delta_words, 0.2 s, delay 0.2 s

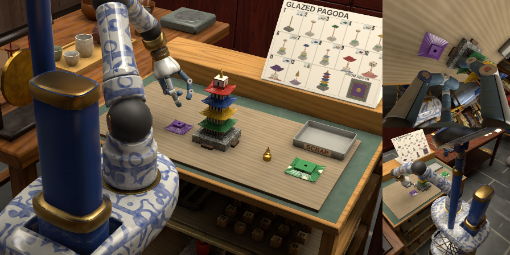R -4 861 1671, 40 88 -24, 76 -47 -44, 40, tips 0 16 116, 30 17 147, -29 17 146. Base. Camera 1777, 2 50 87, 100 -4 0

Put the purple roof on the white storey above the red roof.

R left 9 down 42 away 3 cw 1 close 1t500500501i500499500m500500501 B500500500
